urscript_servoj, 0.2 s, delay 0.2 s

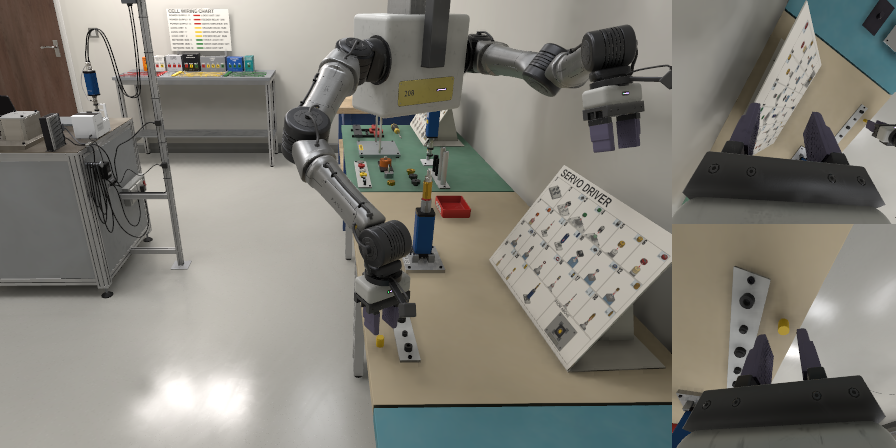R joints 64 50 -86 56 85 -68 6, 579 -501 57, 0 0 -100, -1 -100 0, 32. L joints 87 -13 -54 35 45 -90 32, 713 -75 388, 36 -3 -93, -13 -99 -2, 55. Torso joints 435. Base. Camera 1199 -979 633, -78 47 -42, 51 86 0
servoj([1.1118, 0.8731, -1.4934, 0.9692, 1.4857, -1.1813, 0.1083]) # right
rq_move(168) # right
servoj([1.5118, -0.2335, -0.9448, 0.6103, 0.7767, -1.5718, 0.5672]) # left
rq_move(106) # left
set_torso([0.435])
set_base([0.000, 0.000, 0.0000])

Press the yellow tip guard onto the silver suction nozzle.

servoj([1.0901, 0.8511, -1.4887, 0.9312, 1.4834, -1.1570, 0.0922]) # right
